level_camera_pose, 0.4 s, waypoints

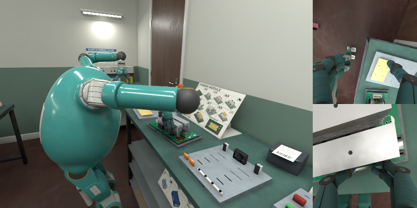R 79 430 826, 13 99 9, 38 3 -93, 37, tips 0 -29 146, 12 29 147, -12 22 146. L -275 262 1269, -1 100 0, 83 1 56, 105, tips 0 62 145, 12 -61 147, -12 -61 147. Base. Camera 482, 1 31 95, 100 -2 0
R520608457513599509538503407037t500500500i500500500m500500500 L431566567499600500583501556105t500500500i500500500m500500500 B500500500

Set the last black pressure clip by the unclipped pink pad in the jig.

R520608457513599508537503407039t500498500i500502500m500502500 L431566567499600500583501555106
